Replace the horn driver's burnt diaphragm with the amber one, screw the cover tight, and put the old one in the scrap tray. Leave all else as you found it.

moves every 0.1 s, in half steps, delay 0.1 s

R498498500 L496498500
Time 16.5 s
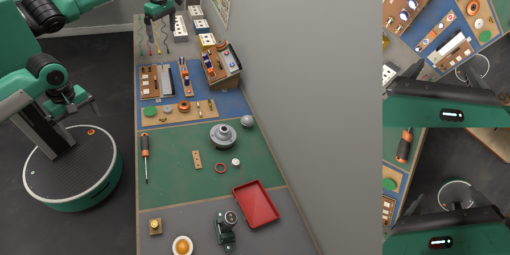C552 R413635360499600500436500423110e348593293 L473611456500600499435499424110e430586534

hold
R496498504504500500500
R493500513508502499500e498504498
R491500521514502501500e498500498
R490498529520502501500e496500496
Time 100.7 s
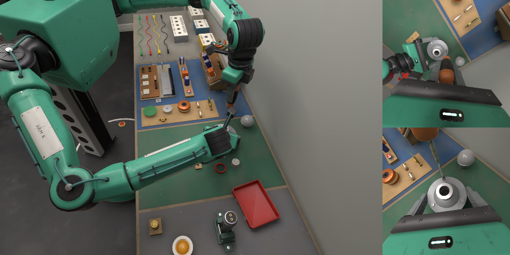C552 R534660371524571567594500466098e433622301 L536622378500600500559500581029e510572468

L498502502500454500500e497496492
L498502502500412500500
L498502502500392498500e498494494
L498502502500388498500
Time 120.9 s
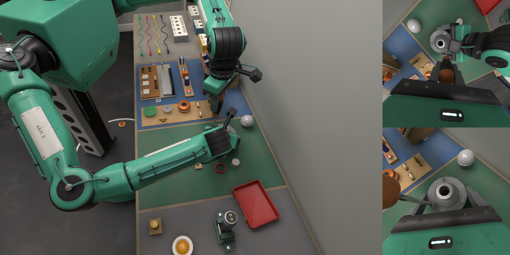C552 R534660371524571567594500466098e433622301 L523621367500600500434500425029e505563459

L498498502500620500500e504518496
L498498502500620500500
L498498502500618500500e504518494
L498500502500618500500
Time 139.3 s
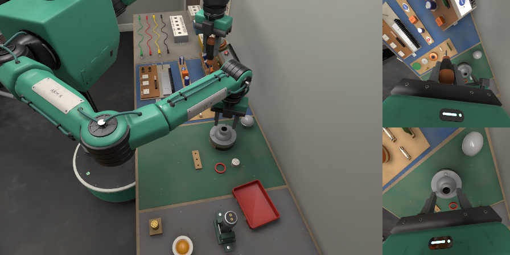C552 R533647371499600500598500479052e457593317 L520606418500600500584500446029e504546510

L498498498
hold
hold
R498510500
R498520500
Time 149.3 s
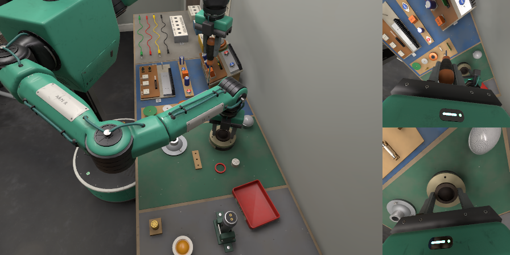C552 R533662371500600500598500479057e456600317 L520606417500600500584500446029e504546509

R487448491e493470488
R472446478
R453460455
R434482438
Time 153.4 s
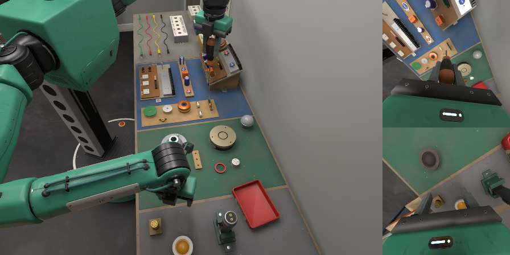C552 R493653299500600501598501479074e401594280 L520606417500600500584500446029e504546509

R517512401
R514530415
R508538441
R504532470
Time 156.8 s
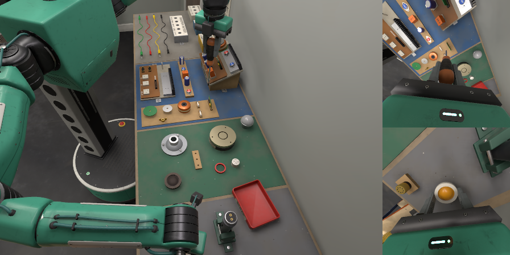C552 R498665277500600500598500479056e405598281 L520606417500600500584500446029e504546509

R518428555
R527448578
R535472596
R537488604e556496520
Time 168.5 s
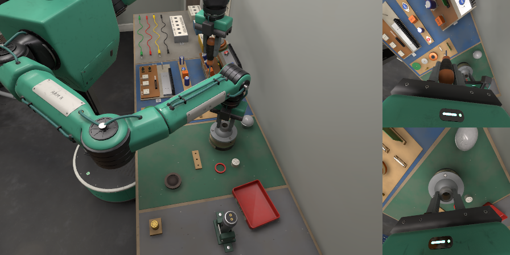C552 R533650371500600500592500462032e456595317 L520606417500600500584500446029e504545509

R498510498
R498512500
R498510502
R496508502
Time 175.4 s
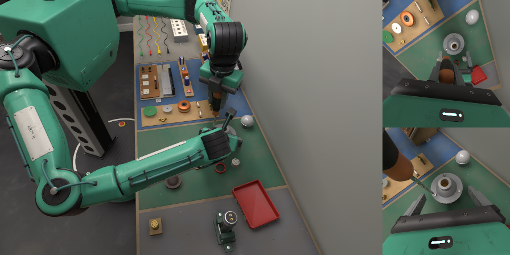C552 R532654365524571567594500467110e430619297 L523619367500600500586500449029e508582457

R506526528
R503510514
hold
L498498502
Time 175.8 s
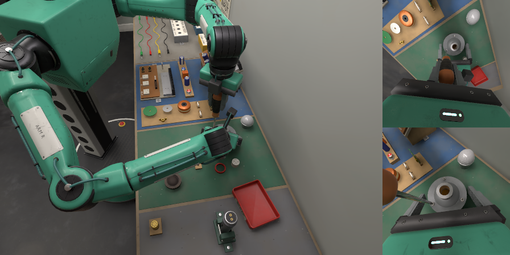C552 R534660371523571567594500467110e433622300 L523620367500600500586500449029e508583458

R498498502500500500460
R498498502500500500460
R498498502500500500460
R498498502500500500490
R498498502500500500490
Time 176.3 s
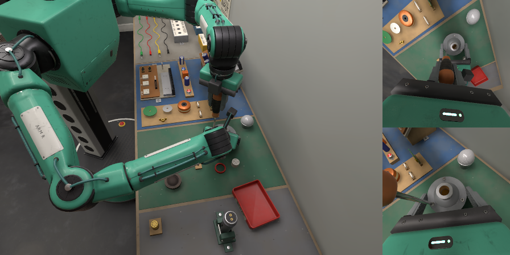C552 R534660371524571567594500467098e433622300 L523620367500600500586500449029e508583458

R498498502500500500490
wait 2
L496502502
L496508502
L498510502
L498506502500508500500
L498502502500546500500
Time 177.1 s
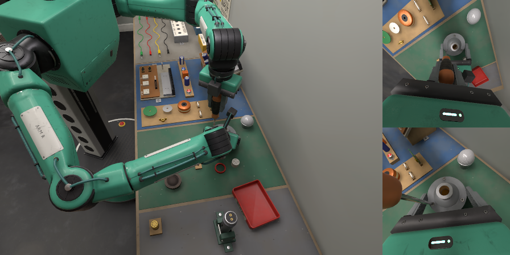C552 R534660371524571567594500467098e433622300 L522622367500600500586500448029e508584457

L498502502500586502500
L498502502500608502500e498500500
Re504498502 L498502502500614502500
L498502502500614502500
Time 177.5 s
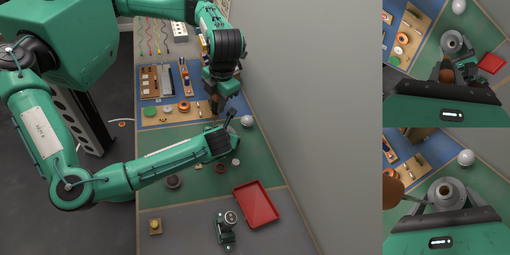C552 R534660371524571567594500466098e433622300 L522622367500600500549500413029e508584457

L498502502500612502500
L496502502500612502500
L496502502500614502500e498502500
L496502502500614502500
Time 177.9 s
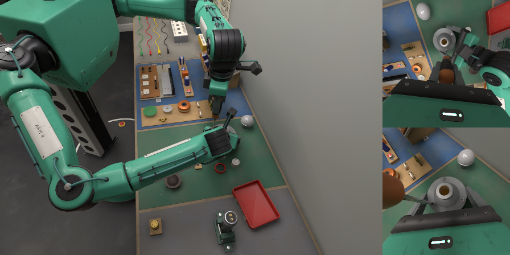C552 R534660371524571567594500466098e433622300 L522622366500600500469500405029e508584457

L498502502500612502500
L498502502500612502500e500502494
L498502502500612502500
L496502504500612502500
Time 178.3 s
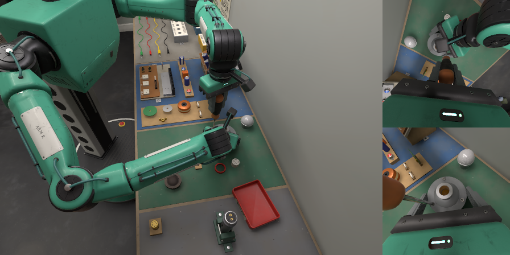C552 R534660371524571567594500466098e433621300 L522622366500600500405500468029e508584457

L496502504500612502500e500502496
L498502502500614502500
L498502502500614502500
L496502502500612502500
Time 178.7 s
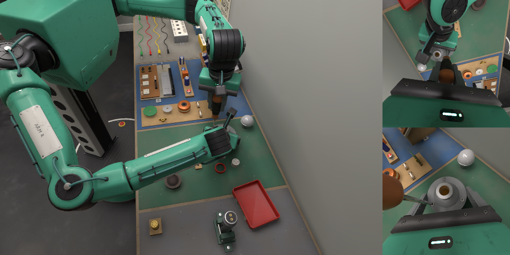C552 R534660371524571567594500466098e433621300 L522622366500600500412500548029e508584457

L496502502500612502500e498500498
L496502504500612502500
L498502504500612502500
L498502504500612502500e500502496
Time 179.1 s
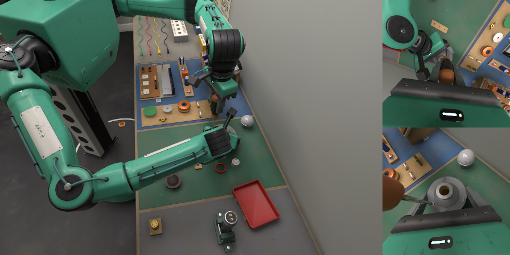C552 R534660371524571567594500466098e433622300 L522622366500600500466500594029e508583458

L498502502500612502500
L496502502500612500500
L498502502500604500500
L498494504500554502500e498496498
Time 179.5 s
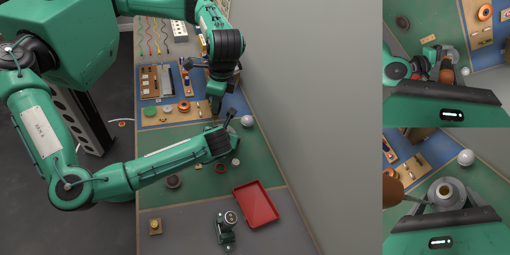C552 R534660371524571567594500466098e433621300 L522622366501600500554500584029e508584458

L498488504500494502500
L498488502500438500500
L498492502500400498500
L498496502500384498500e498498498
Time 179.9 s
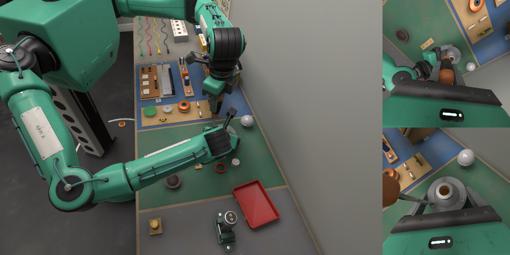C552 R534660371524571567594500466098e433622300 L522621366500600500550500587029e508583458

L498496504500382500500
L498496504500384500500
L498498502500384498500e498502498
L498498502500382498500
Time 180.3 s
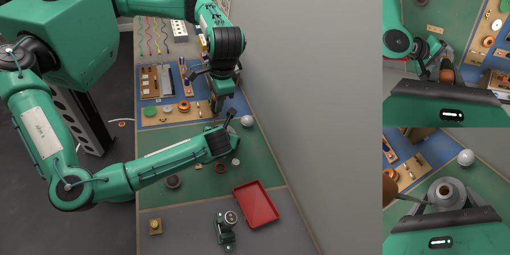C552 R534660371524571567594500466098e433622300 L522621366500600500457500591029e508583457

L498498502500382500500
L498498504500382500500e498502498
L500498504500382498500
L500498504500382498500
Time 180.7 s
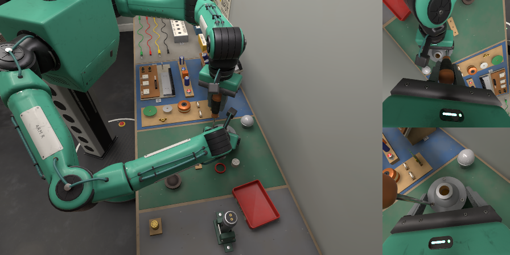C552 R534660371524571567594500466098e433622300 L522621366500600500407500536029e508583457

L498498502498382500500e500500496
L498498502498382500500
L498496504500382498500
L498498504500382500500e498502496
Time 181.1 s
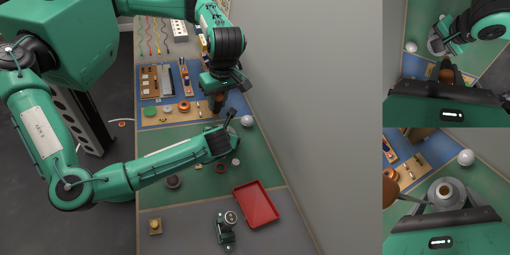C552 R534660371524571567594500466098e433621300 L522621366500600500412500453029e508582458

L498498502500382500500
L498498502500382498500
L498496502500382498500
L498498504498382498500e500500500
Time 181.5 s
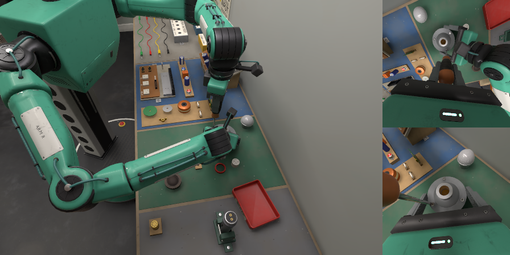C552 R534660371524571567594500466098e433622300 L522621366500600500479500402029e508583457

L498498504498382500500
L498496504500382500500
L498496502500390498500e498500498
L498498502500430498500
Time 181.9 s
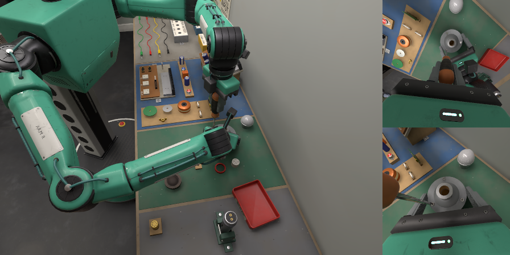C552 R534660371524571567594500467098e433622300 L522621367499600500569501427029e508583457

hold
L498498504500496500500
hold
hold
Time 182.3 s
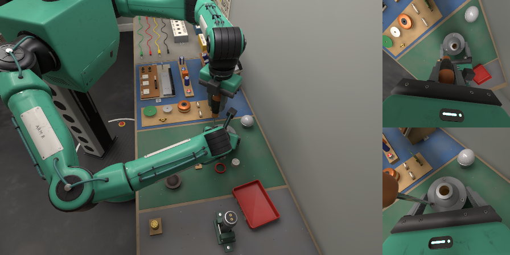C552 R534660371524571567594500467098e433622300 L522621367500600500582500443029e508583457

L498502502
L498506502
L498508502
L498506502498506500500
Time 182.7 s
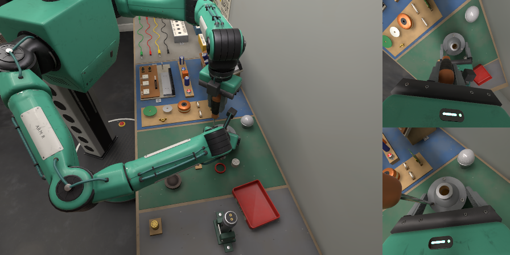C552 R534660371524571567594500467098e433622300 L522622366500600500582500443029e508583457

L498502504500548500500
L498502504500594502500
L498502502500618502500e500498494
L498502502500622502500
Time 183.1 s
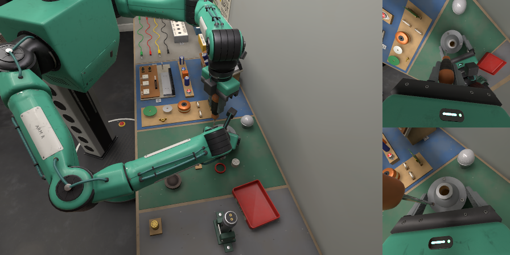C552 R534660371524571567594500467098e433622300 L522622367500600500549500413029e508584458

L498502502500620502500
L498502504500620502500
L498502502500622502500e498502496
L498502502500622502500
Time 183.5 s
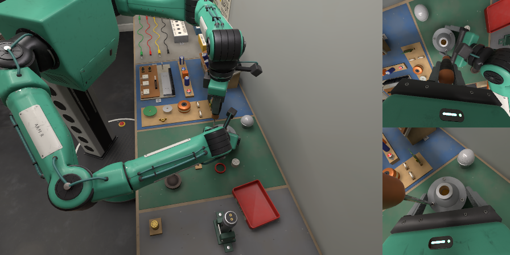C552 R534660371524571567594500466098e433621300 L522622366500600500464500407029e508584458

L498502502502620502500
L498502502502620500500e498500494
L498502504500622500500
L498502504500622502500
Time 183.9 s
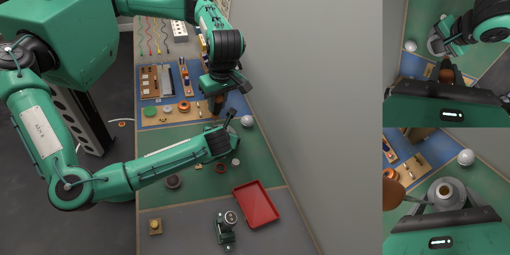C552 R534660371524571567594500466098e433621300 L522622366500600500402500480029e508583458

L498502504500620502500e498502498
L498502502502620500500
L498502502502622500500
L498502504502622502500e498500498
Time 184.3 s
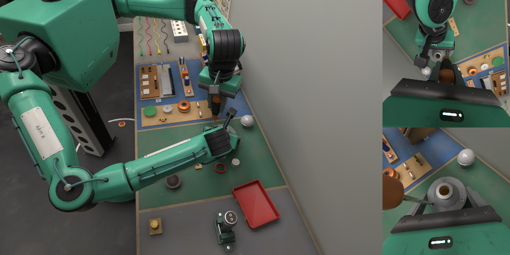C552 R533660371524571567594500466098e433622300 L522622366500600500416500555029e508583458

L498502504500620502500
L498502504500620502500
L498502504500620500500e500504498
L498502504500622500500
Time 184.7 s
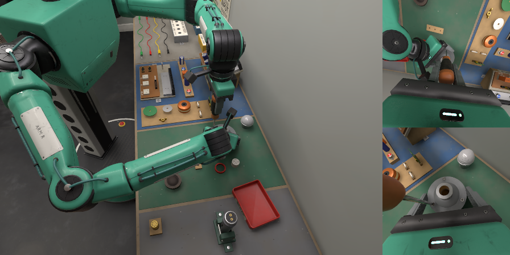C552 R533660371524571567594500466098e433622300 L522622366500600500490500599029e508583458

L498502504502622500500
L498502504502610500500e498500496
L498496504
L500488504500496500500
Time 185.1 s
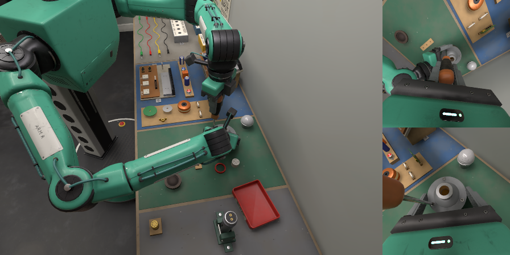C552 R533660371524571567594500466098e433622300 L522622366500600500565500576029e508583458

L500488504500438500500
L498492502500400500500
L498496502500386500500e498498494
L498496502500384498500
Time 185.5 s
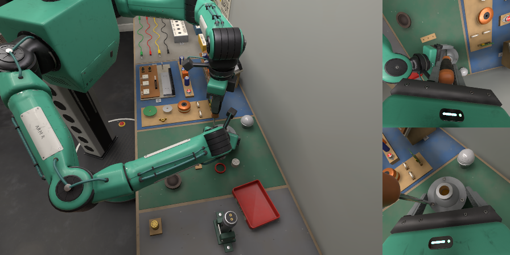C552 R533660371524571567594500466098e433622300 L522621366500600500520500598029e508583457

L498496504500382498500
L498498504500382500500e498502498
L498498502500382500500
L498498502500382498500
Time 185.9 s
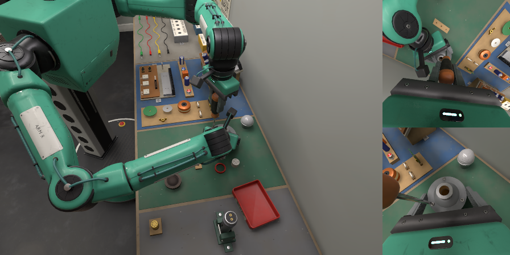C552 R533660371524571567594500466098e433621300 L522621366500600501431499572029e508582457

L498498502500382498500e498500496
L500498504500382498500
L500496504498382500500
L498498504498382500500e500502498
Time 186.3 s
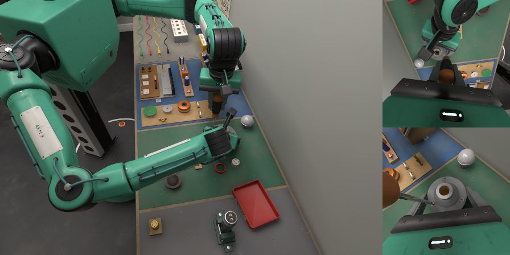C552 R533660371523571567594500467098e433621300 L522621366500600501400500504029e508582457

L498498504500382498500
L498498502500382498500
L498496502498382500500e500502494
L498498504498382500500
